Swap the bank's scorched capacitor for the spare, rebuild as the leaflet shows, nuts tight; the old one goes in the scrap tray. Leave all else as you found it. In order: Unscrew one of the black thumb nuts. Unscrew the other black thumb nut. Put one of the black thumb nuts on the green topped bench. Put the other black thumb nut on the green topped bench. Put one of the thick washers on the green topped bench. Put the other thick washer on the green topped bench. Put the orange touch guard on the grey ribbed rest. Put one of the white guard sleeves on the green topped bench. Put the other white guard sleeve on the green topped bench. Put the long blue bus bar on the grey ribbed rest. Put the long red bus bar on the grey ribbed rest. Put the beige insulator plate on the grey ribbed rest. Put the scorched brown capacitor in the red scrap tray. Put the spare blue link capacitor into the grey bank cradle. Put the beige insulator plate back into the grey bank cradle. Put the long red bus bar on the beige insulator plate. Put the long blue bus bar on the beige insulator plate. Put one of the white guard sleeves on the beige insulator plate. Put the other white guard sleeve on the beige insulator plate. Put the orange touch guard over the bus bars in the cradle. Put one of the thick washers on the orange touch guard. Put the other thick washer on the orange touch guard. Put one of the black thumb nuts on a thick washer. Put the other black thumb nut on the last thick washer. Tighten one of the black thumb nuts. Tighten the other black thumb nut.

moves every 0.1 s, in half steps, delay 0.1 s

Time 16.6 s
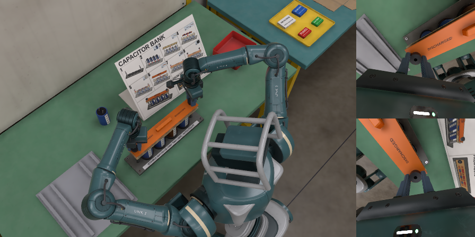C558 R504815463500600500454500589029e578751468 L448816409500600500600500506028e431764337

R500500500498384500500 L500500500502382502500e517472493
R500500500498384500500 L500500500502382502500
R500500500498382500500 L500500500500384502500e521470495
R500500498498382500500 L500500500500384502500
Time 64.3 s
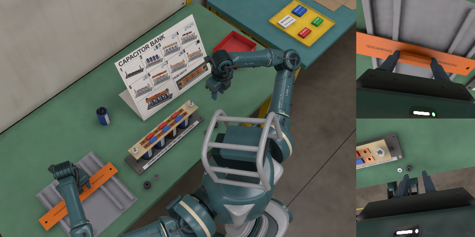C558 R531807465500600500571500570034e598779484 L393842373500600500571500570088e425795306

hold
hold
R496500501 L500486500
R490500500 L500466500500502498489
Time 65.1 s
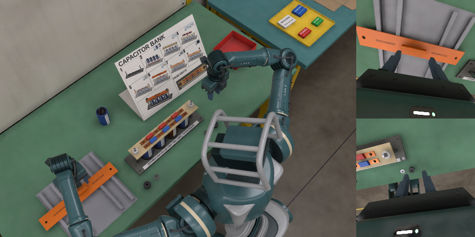C558 R525807464500600500571500570034e593777484 L397824376500600501572499570063e425790310

R447500496 L587416558e500450542
R445500496 L598432562500498500478e503450546
R445500496 L605458565e503460548
R447502496 L605484567e502468552
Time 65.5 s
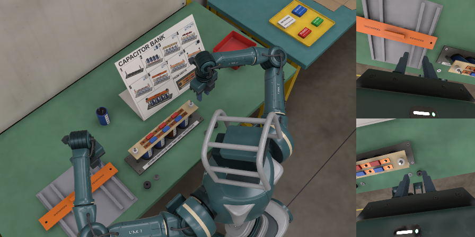C558 R513807463500600500571500570034e581775484 L418809390500600500571500570032e425780320

R455504497 L603500567e502470556
R465508497 L605502567502500500500e505470562
R475516498 L596504562e509474561
R484522498 L583506552e511478559
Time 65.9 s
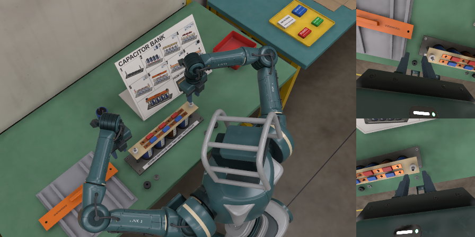C558 R505809462500600500571500570034e574774484 L440808404499600500571501570032e426773334

R492518499 L556514536
R498510500 L527524518
R500504500 L509522507
R500502500 L502510502
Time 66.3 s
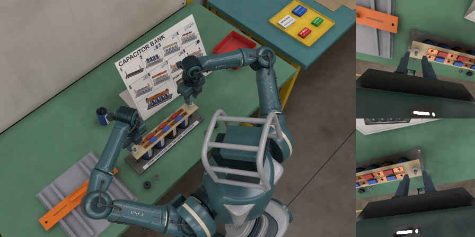C558 R503812462500600500571500570034e573775484 L448812409500600500571500570032e427772339

R500502500
hold
hold
R500512500 L500512500
R502524500 L502524498
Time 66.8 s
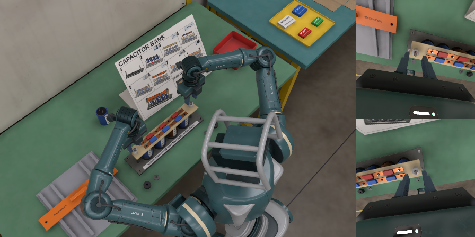C558 R503812462500600500571500570034e573775484 L448812409500600500571500570032e426773339

R502534500 L500536498
R500540500 L500540500
R500534500e505508503 L500534500
R500520500 L500522500
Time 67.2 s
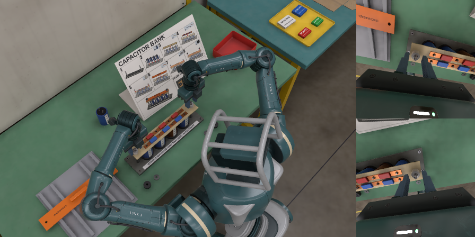C558 R503820462500600500571500570034e574778486 L448820409500600500571500570032e425776339

R500508500
hold
R500500500
R500500500500500500466 L500500500500500500467
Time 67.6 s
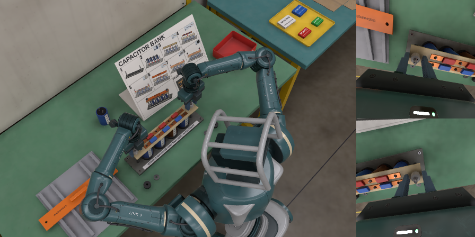C558 R503822463500600500571500570034e574779486 L448822409500600500571500570032e425776339

hold
hold
hold
hold
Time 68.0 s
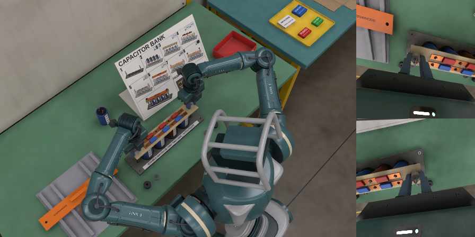C558 R503822463500600500571500570021e574779486 L448822409500600500571500570021e425776339

hold
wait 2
R500480500 L500480500
R500458500 L500460500e510478500
R500440498 L500440500
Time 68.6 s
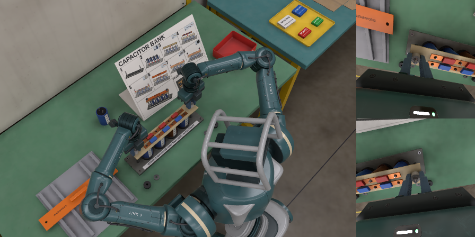C558 R503819463500600500571500570021e574777485 L448819409500600500571500570020e426774339

R501434496 L504434499
R507454477 L523454492
R513486454 L546486485
R523524422e501490496 L575526477e504490497
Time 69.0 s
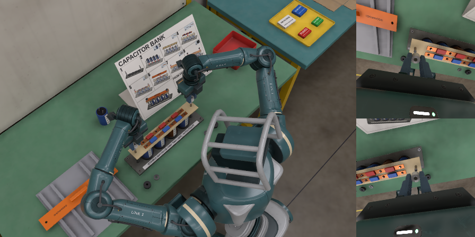C558 R504808459500600500571500570021e573773483 L452808408500600500571500570020e428770339

R529554399e498494498 L599556469e503494504
R528578403e486504502 L596578467e500502512
R522592420e479516505 L579592474e497510523
R515598449e477526509 L548598485e492522526
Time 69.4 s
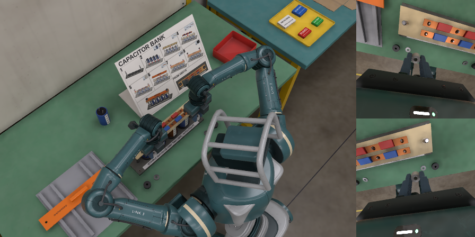C558 R510821439500600501571499570021e570773483 L471822402499600500571501570020e428770342

R507596479e482534513 L523596492e487530522
R501588494e486536512 L508586499502502500500
R500576498 L502574500502502500500
R500550500 L500550500
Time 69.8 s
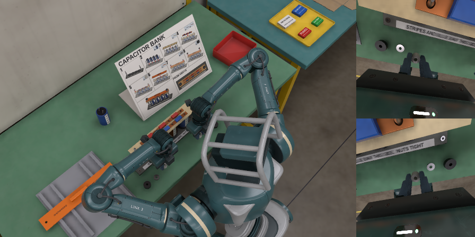C558 R512841434500600500571500570021e566781485 L476842401500600500572500570020e426777347

R500528500 L500528500
R500512500
L500504500
hold
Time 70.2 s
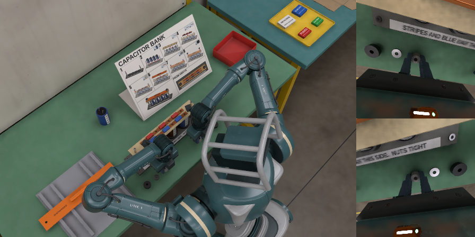C558 R512846434500600500571500570021e565782486 L476847400500600500572500570020e425778348

hold
R500500500 L500500500
hold
hold
hold
R500500500500500500512 L498500500500500500512
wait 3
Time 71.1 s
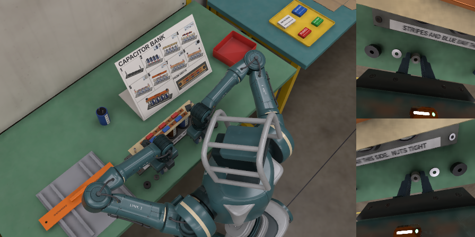C558 R512847434500600500571500570033e565782486 L476847400500600500572500570032e425778347

R500494500 L500494500
R500480500 L502478500
R500458500 L500456500
R500432502 L500430500
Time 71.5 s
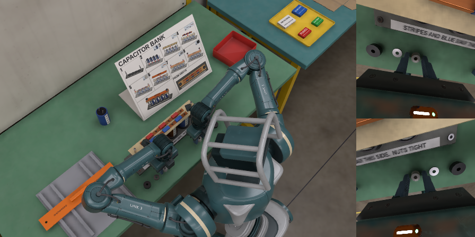C558 R512843434500600500571500570033e566780485 L476843400500600500572500570032e426776346

R500414502 L501414506500500500505
R500410500e514458486 L501408520e520458501
R505410509e522460487 L502408542e528454524
R516410528e539474492 L505408576e535458555
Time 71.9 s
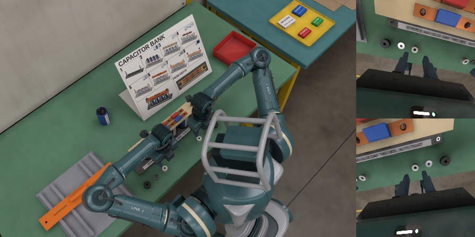C558 R512825434500600500571500570033e570772483 L476824404500600501572499570037e430768346

R532418552e559490499 L507422602e542466579
R548438576e578510507 L507448612e546478590
R558462590e586526509 L507478604e543492585
R561484594e584536508 L506512580
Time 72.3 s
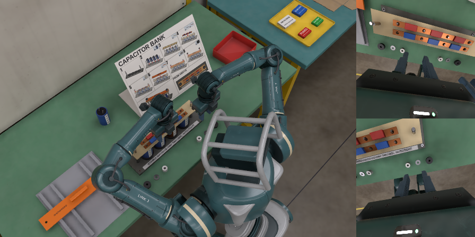C558 R520809448500600500571500570033e586773484 L477809425500600500572500570037e439763364

R553496583e571536503 L501534550
R537500559 L500542524
R521502535 L499536506
R508502515 L500522500500500500500
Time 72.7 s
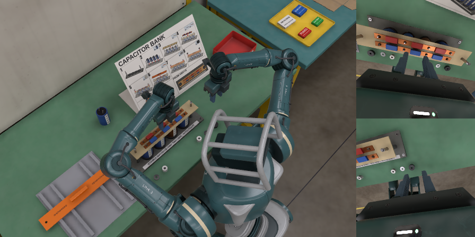C558 R530807464500600500571500570033e598780484 L478815435500600500572500570037e440766370

R501502506
hold
R500500500
hold
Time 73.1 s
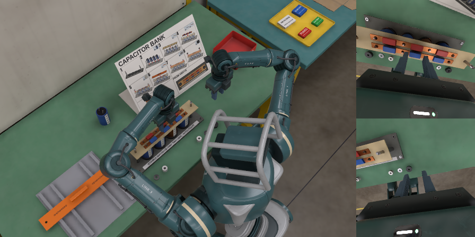C558 R531807465500600500571500570033e598780484 L478817434500600500572500570037e440766370

hold
L500510498500498500500
L499520496
L500522498500498500500
L500518500
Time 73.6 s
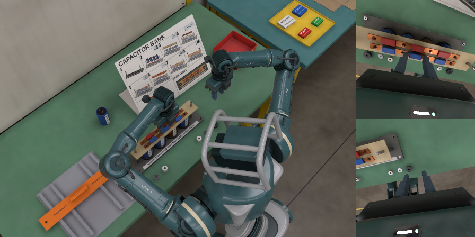C558 R531807465500600500571500570033e598780484 L478820434500600500571500571037e439768370

L500510500
hold
L500500500500500500462
hold
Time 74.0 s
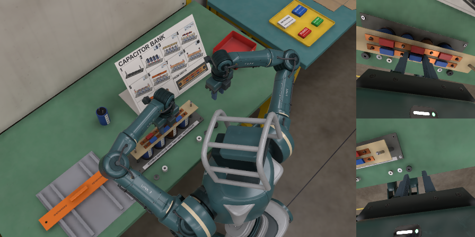C558 R531807465500600500571500570033e598780484 L478822434500600500571500571034e439768370

hold
hold
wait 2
L500480500
L500458500
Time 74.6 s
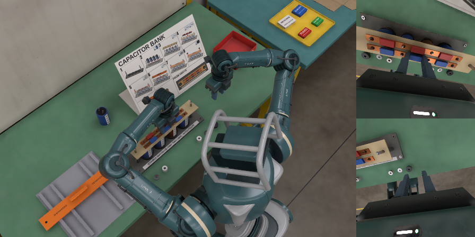C558 R531807465500600500571500570033e598780484 L478821434500600500571500571031e439768370

L500438500
L497432496e515470490
L481452481
L462480459
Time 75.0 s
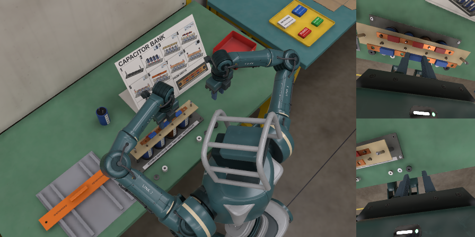C558 R531807465500600500571500570033e598780484 L477808433500600500571500571031e440763367

L436496435
L419498417e452516406
L414498410e456522397
L413498408e464528396
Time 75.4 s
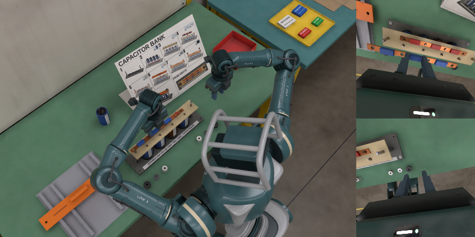C558 R531807465500600500571500570033e598780484 L463807418500600501571499571031e431767348

L411500408e470534395
L409500406498502500500e479538398
L411498406e487540403
L411500408e494544408
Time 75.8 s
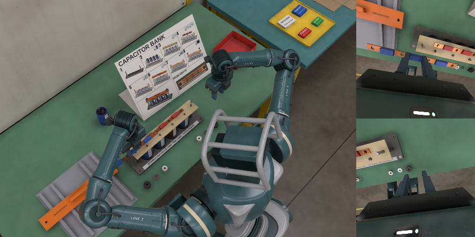C558 R531807465500600500571500570033e598780484 L443807397501600501571499570031e426775325

L411510408e501546411
L411526408e505554414
L411554406e512564415
L411582408498500500500e518570416
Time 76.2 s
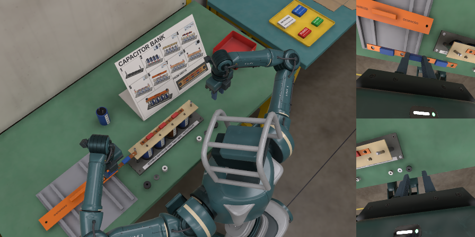C558 R531807465500600500571500570033e598780484 L424812377500600501572499570031e427787305

L421596417e523564426
L433598431
L457592456
L479580479
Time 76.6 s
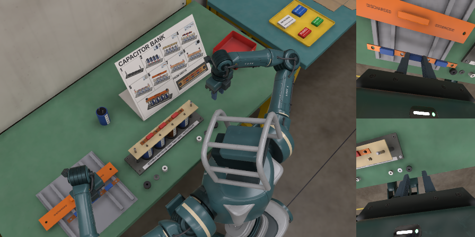C558 R531807465500600500571500570033e598780484 L408832360501600500571499570031e432800292

L493554493
L500530498
L500512502
hold
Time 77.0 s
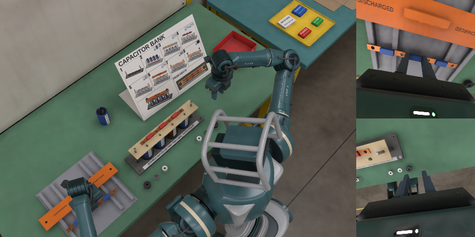C558 R531807465500600500571500570033e598780484 L407842359500600500572500570031e433802290

hold
L500500500
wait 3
L500500500500500500510
L500500500500500500507
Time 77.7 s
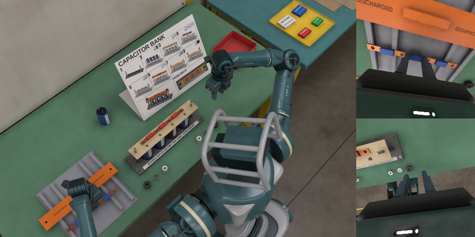C558 R531807465500600500571500570033e598780484 L407842359500600500572500570033e433802290

hold
hold
hold
L500484500
L500464502
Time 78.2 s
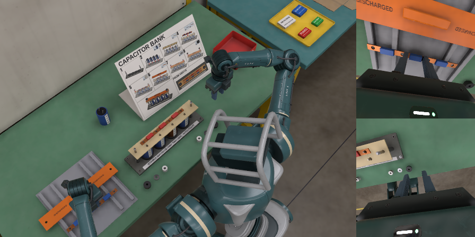C558 R531807465500600500571500570033e598780484 L407841359500600500572500570038e433801290

L503436506
L510414513
L530402536
L552402563
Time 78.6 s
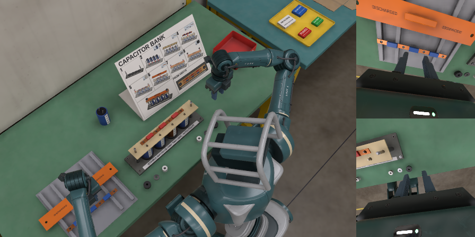C558 R531807465500600500571500570033e598780484 L410824362500600501572500570038e430796296

L569414583e476436572
L578432591e482434580
L581460595e486442583
L581486597e490452584
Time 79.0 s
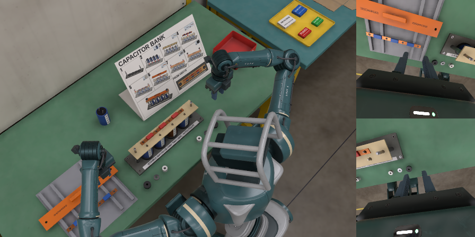C558 R531807465500600500571500570033e598779484 L426809382500600500572500570038e426782313

L583498597e497456587
L584502599502500500500
L584502599
L584504599
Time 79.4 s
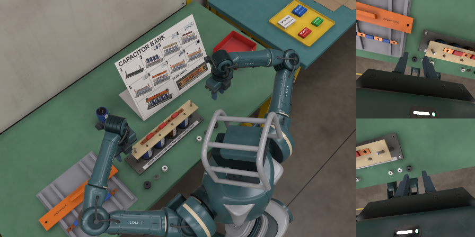C558 R531807465500600500571500570033e598780484 L445808403500600499572501570038e426773334

L582504599e526468603
L582502599e536468604
L581502597e544476603
L581504595e550484602
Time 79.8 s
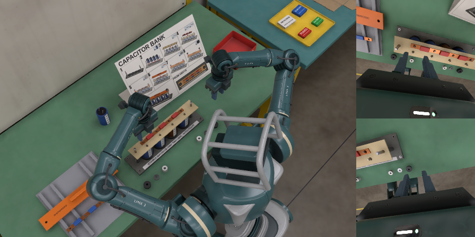C558 R531807465500600500571500570033e598780484 L463808425500600499571501570038e433767358

L567516581e543494583
L549528559
L525538533
L508542513
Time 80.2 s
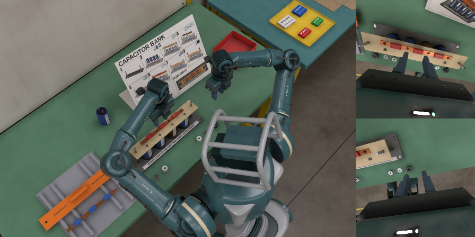C558 R531807465500600500571500570033e598779484 L474813438500600499571501570038e440767372

L500530502
L498512500
hold
L500502500
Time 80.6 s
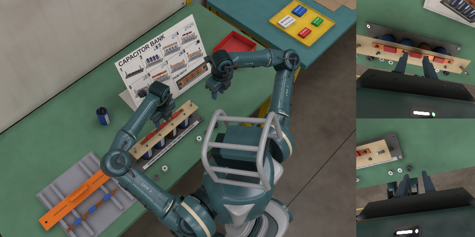C558 R531807465500600500571500570033e598779484 L474817438500600500571500570038e439769372

hold
hold
L500510500
L502520500500498500500
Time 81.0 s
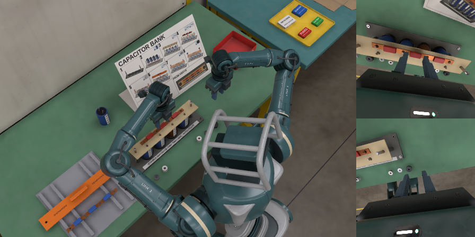C558 R531807465500600500571500570033e598780484 L474818438500600500571500570038e439769373

L502522500
L500516500
L500508500
hold
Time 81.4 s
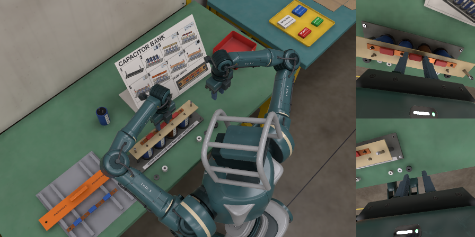C558 R531807465500600500571500570033e598780484 L474822438500600500571500571038e439771373

hold
L500500500500500500462
hold
hold
hold
